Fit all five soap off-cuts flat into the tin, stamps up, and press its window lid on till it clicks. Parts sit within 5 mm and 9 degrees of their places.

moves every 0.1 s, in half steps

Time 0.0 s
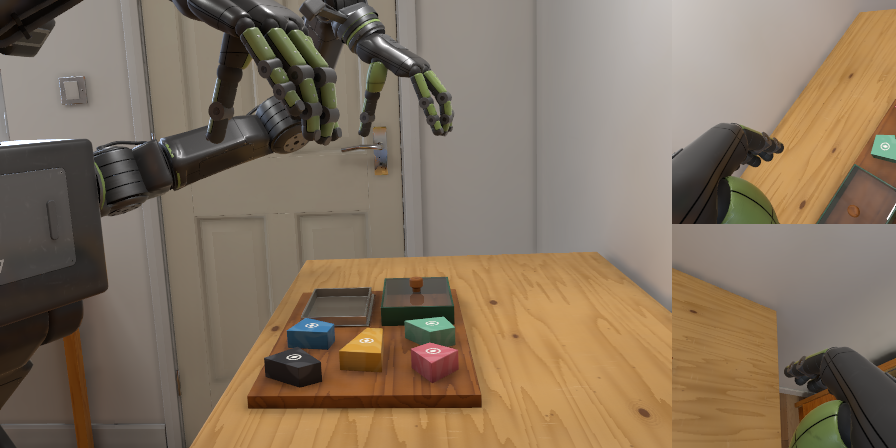C510 R485507397501600500586499448096t515488623i521606624m504606625r487607622l472604602e400496385 L523513495499600500414499551096t515512623i521394624m504394625r487393622l472396602e476510563

R496498499 L496498499
B502497504
B508489514
B517479528
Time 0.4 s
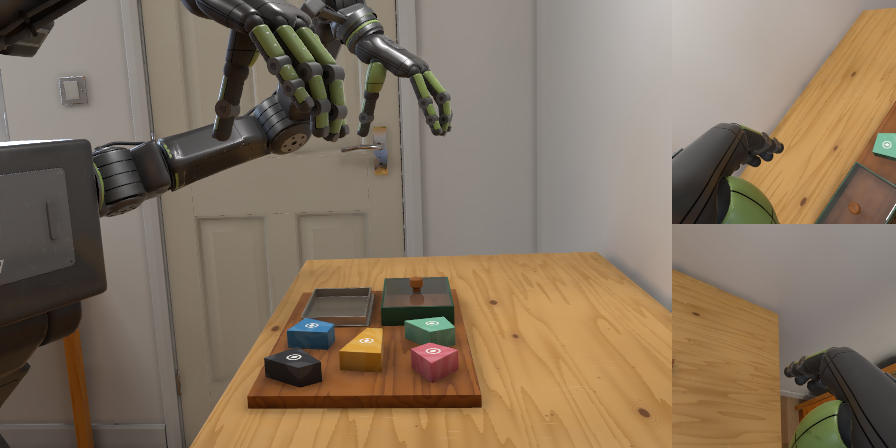C510 R488506398501600499587499451096t515488623i521606624m504606625r487607622l472604602e402496383 L522513497499600499413499549096t515512623i521394624m504394625r487393622l472396602e475510562

B525469541
B531461550
B536455558
B539452563
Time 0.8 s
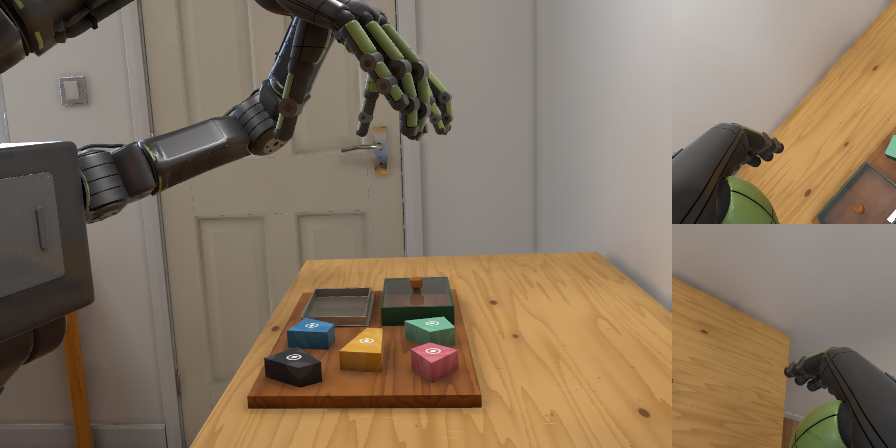C510 R502507394501600500593499463096t515488623i521606624m504606625r487607622l472604602e420496369 L523513497499600500407499537096t515512623i521394624m504394625r487393622l472396602e467510556

B540452564
B538455561
B534459556
B529464548
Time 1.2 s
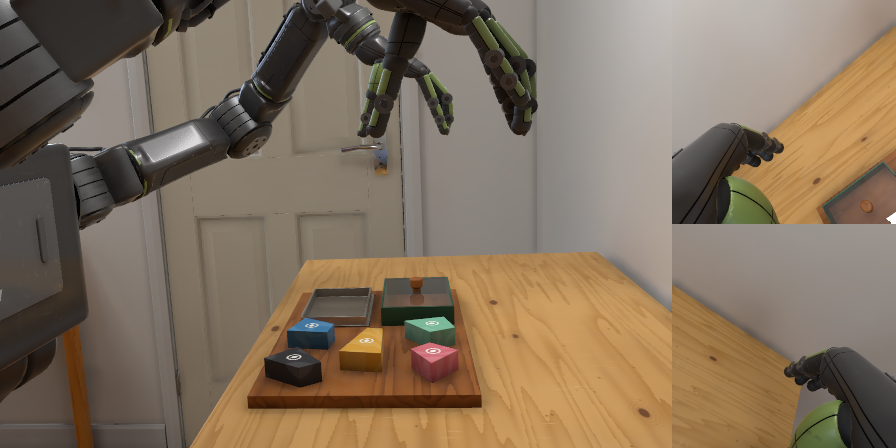C510 R524507395500600500598500483096t515488623i521606624m504606625r487607622l472604602e447496356 L524514500499600500401499517096t515512623i521394624m504394625r487393622l472396602e457511548

B522472537
B514482524
B506492511
hold
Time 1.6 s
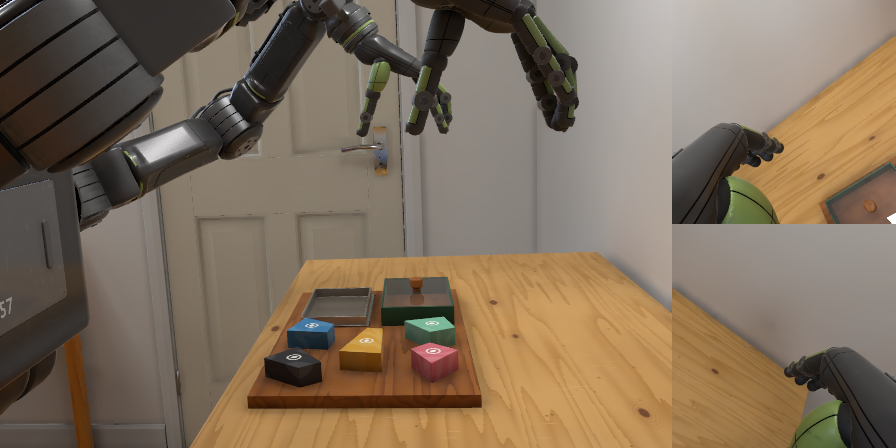C510 R531507396501600500599499489096t515488623i521606624m504606625r487607622l472604602e458496351 L524513501499600500401499511096t515512623i521394624m504394625r487393622l472396602e453510544

hold
hold
hold
hold
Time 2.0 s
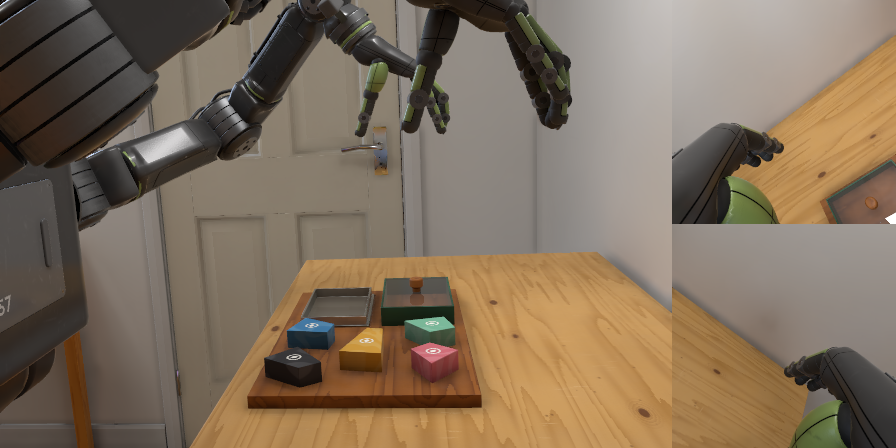C510 R530506397501600500599499489096t515488623i521606624m504606625r487607622l472604602e458496351 L524514502499600499401499511096t515512623i521394624m504394625r487393622l472396602e453510544

hold
hold
L496496501
hold
